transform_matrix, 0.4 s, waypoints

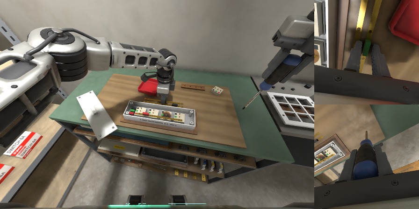R 370 -315 266, 0 0 -100, -47 -88 0, 29. L 499 -32 30, 0 0 -100, 98 -18 0, 19. Base. Head 0 50. Camera 117 0 450, 64 0 -77, 0 -100 0
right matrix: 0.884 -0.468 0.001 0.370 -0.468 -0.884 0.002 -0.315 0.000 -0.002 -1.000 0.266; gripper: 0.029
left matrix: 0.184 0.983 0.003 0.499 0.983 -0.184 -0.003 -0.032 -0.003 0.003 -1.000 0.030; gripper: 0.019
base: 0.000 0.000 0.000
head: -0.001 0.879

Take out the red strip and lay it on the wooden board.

right gripper: 0.000
left matrix: 0.184 0.983 0.002 0.496 0.983 -0.184 -0.003 -0.030 -0.003 0.002 -1.000 0.058
head: 0.000 0.878
